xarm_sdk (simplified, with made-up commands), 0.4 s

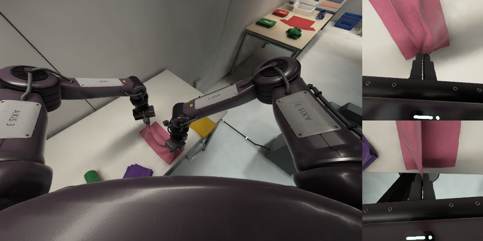R 348 35 984, -14 13 -98, 70 -68 -19, 2. L 520 206 985, -3 2 -100, -28 96 3, 2. Base. Head 0 58. Camera 126 1 1643, 52 0 -85, 0 -100 0
right.set_servo_cartesian([347.7, 35.4, 984.4, -169.0, 0.2, 45.9])
right.set_gripper_position(15)
left.set_servo_cartesian([520.3, 205.6, 985.1, 178.3, -1.1, -163.9])
left.set_gripper_position(16)
base.move(0.0, 0.0, 0.0)
head.move(0.0, 58.1)

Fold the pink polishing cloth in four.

right.set_servo_cartesian([362.7, 21.4, 953.6, -159.1, -0.1, 46.0])
right.set_gripper_position(23)
left.set_servo_cartesian([534.7, 190.8, 954.0, 175.7, -2.7, -163.9])
left.set_gripper_position(25)
base.move(0.2, 0.0, 0.0)
head.move(0.0, 58.0)
